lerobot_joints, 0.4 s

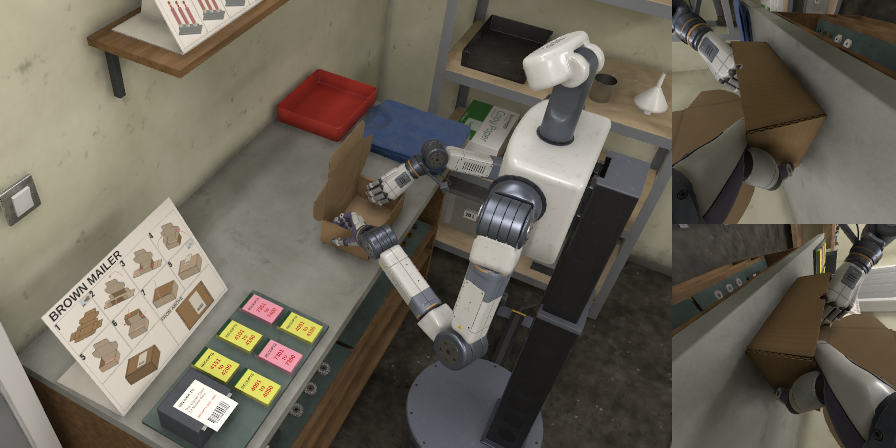R joints 1 27 -21 115 39 -53 -75, 497 -137 28, 68 -9 -73, 7 100 -5, 5, tips 15 37 124, 21 57 125, 4 58 125, -12 58 121, -27 60 109. L joints -3 14 -21 116 23 -50 -79, 510 94 38, 78 14 -61, -12 99 7, 7, tips 14 -37 123, 21 -58 125, 4 -59 125, -12 -59 121, -27 -58 109. Torso joints 791. Base. Camera -47 1267 1346, 31 -65 -69, -88 -48 5
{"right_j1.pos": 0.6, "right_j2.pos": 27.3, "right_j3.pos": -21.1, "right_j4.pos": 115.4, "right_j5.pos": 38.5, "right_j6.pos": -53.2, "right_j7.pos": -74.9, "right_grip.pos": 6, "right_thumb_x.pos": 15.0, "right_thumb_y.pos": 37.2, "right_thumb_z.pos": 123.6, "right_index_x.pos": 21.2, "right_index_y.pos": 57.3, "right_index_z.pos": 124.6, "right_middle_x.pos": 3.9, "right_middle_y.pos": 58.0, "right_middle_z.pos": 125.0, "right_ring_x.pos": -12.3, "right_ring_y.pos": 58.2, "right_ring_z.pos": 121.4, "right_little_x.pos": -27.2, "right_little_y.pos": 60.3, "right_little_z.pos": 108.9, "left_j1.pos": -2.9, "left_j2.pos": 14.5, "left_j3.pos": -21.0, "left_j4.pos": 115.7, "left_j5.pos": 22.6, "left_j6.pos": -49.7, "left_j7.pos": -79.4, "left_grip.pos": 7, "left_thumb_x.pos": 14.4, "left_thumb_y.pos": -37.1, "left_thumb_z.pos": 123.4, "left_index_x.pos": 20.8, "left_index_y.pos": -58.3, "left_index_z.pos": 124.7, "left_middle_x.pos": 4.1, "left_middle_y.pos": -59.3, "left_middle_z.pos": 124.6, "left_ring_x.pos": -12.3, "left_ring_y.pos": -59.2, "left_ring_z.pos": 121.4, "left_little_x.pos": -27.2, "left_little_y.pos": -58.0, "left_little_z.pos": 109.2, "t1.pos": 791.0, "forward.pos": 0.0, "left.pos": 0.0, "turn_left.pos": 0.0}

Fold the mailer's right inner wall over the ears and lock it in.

{"right_j1.pos": 1.1, "right_j2.pos": 27.4, "right_j3.pos": -20.9, "right_j4.pos": 114.7, "right_j5.pos": 38.8, "right_j6.pos": -53.1, "right_j7.pos": -74.8, "right_grip.pos": 0, "right_thumb_x.pos": 16.8, "right_thumb_y.pos": 48.9, "right_thumb_z.pos": 119.7, "right_index_x.pos": 20.4, "right_index_y.pos": 52.1, "right_index_z.pos": 122.6, "right_middle_x.pos": 4.1, "right_middle_y.pos": 54.9, "right_middle_z.pos": 123.9, "right_ring_x.pos": -12.2, "right_ring_y.pos": 57.0, "right_ring_z.pos": 121.0, "right_little_x.pos": -27.3, "right_little_y.pos": 60.3, "right_little_z.pos": 108.9, "left_j1.pos": -1.8, "left_j2.pos": 14.1, "left_j3.pos": -21.4, "left_j4.pos": 114.6, "left_j5.pos": 22.5, "left_j6.pos": -49.5, "left_j7.pos": -79.6, "left_grip.pos": 0, "left_thumb_x.pos": 14.5, "left_thumb_y.pos": -43.4, "left_thumb_z.pos": 121.4, "left_index_x.pos": 20.8, "left_index_y.pos": -55.3, "left_index_z.pos": 123.7, "left_middle_x.pos": 4.1, "left_middle_y.pos": -58.3, "left_middle_z.pos": 124.6, "left_ring_x.pos": -12.1, "left_ring_y.pos": -57.5, "left_ring_z.pos": 120.5, "left_little_x.pos": -27.3, "left_little_y.pos": -57.8, "left_little_z.pos": 109.2, "t1.pos": 791.3, "forward.pos": 0.0, "left.pos": 0.1, "turn_left.pos": 0.0}
